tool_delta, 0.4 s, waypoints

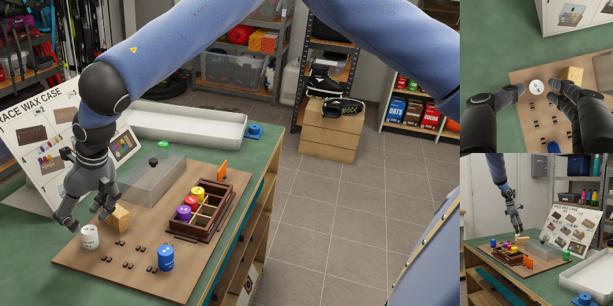R -289 587 680, -22 96 15, 57 1 82, 42, tips 0 -33 176, 15 31 178, -15 32 179. Camera 687, 3 51 86, 100 -6 0

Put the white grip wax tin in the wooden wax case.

R488499530501499500501t500499500i500500500m500500500
